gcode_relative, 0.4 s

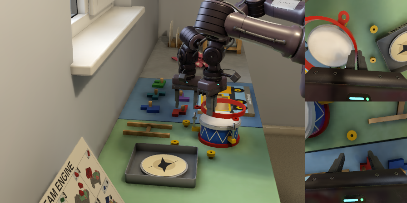R 573 -163 75, 0 0 -100, 98 20 0, 60. L 424 15 140, -1 0 -100, 35 94 0, 5. Base. Camera 59 1449 745, 35 -86 -36, -92 -38 1

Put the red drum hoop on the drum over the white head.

T1 G91 G1 X0.3 Y-0.2 Z-0.3
T2 G91 G1 X4.3 Y-8.7 Z-3.6 A0.0 B0.0 C4.8 S0.0
